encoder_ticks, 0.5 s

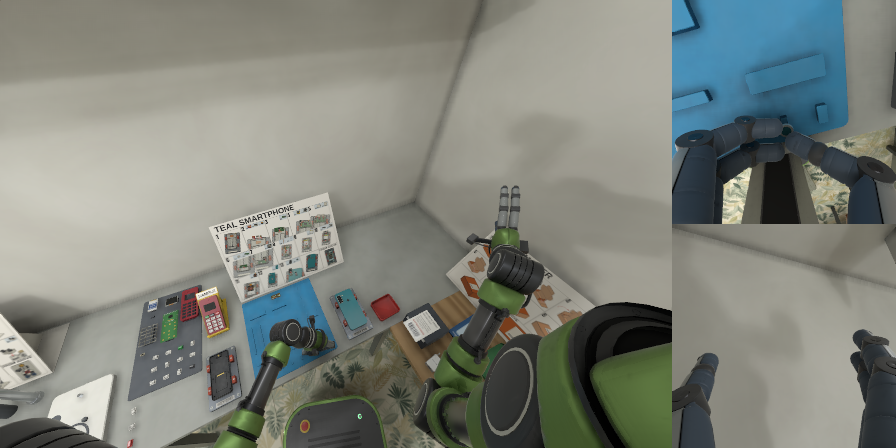R joints 41 0 138 1 -75 -19, 501 -539 1274, 87 -46 20, -3 34 94, 126, tips 0 -75 146, 12 74 147, -12 74 147. L joints -23 -13 95 44 -71 99, 343 21 771, 0 -8 -100, -4 -100 8, 1, tips 0 10 130, 12 -10 131, -12 -6 130. Torso joints 701. Base. Camera 111 -12 1707, 67 -9 -73, -13 -99 0
2509,2045,3621,2055,1195,1833,126,0,-75,146,12,74,147,-12,74,147,1791,1903,3134,2553,1245,3179,1,0,10,130,12,-10,131,-12,-6,130,701,0,0,2048

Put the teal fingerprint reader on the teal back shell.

2509,2045,3621,2055,1195,1833,126,0,-75,146,12,74,147,-12,74,147,1789,1898,3161,2547,1229,3196,0,0,8,129,12,-7,130,-12,-6,130,701,0,0,2048
